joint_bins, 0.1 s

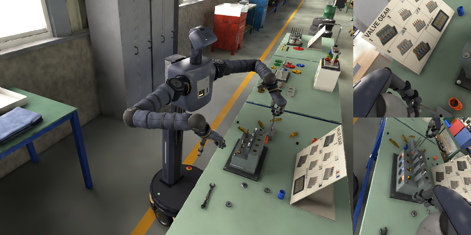R joints 64 84 -52 104 122 -82 -58, 420 -369 1090, 0 1 -100, 21 98 1, 96, tips 15 -12 123, 21 106 124, 4 106 125, -13 107 122, -28 104 102. L joints 79 69 -76 123 65 -66 40, 500 247 1041, 0 1 -100, -96 29 0, 0, tips 15 -39 124, 24 -53 126, 7 -55 125, -10 -40 64, -21 -39 58. Torso joints 730. Base. Camera 883 -1178 1823, -54 66 -53, 76 65 3

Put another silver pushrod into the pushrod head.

128 128 128 128 128 128 128 255 128 128 128 128 128 128 128 128 128 128 128 128 128 128 128 134 121 132 127 134 120 128 0 128 128 128 128 128 128 128 128 128 128 128 128 128 128 128 128 128 128 128
